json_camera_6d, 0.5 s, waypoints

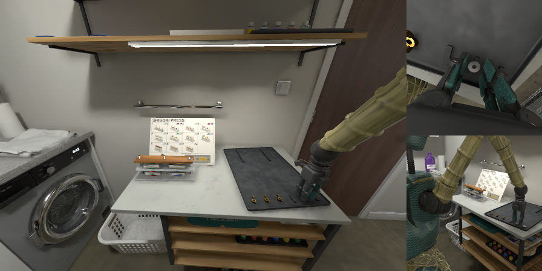R 469 265 620, 1 90 43, 98 -9 16, 33. Base. Camera 539, 0 -91 -43
{"arm": {"position": [0.469, 0.265, 0.620], "rotation": [-0.185, -0.422, 0.887, 0.983, -0.085, 0.165], "gripper": 0.033}, "base": [0.000, 0.000, 0.000]}

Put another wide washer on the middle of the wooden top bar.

{"arm": {"position": [0.469, 0.271, 0.622], "rotation": [-0.185, -0.423, 0.887, 0.983, -0.085, 0.165], "gripper": 0.033}, "base": [0.000, 0.000, 0.000]}
